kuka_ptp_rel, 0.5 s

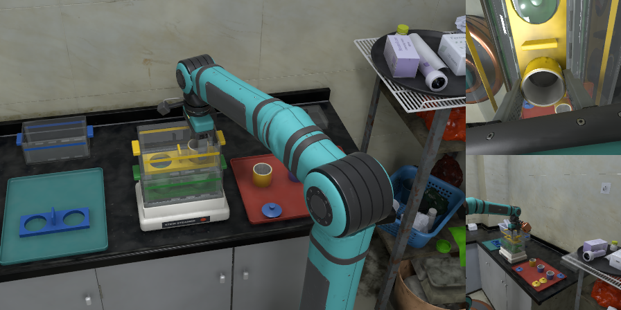R joints -40 -5 107 0 77 99, 473 349 938, 0 0 -100, 86 51 0, 55. Base. Camera -653 77 1893, 75 12 -65, 18 -98 2

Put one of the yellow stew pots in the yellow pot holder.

PTP_REL {A1 0.01, A2 -0.01, A3 0.13, A4 -0.01, A5 -0.04, A6 0.00}
GRIP(69.5)
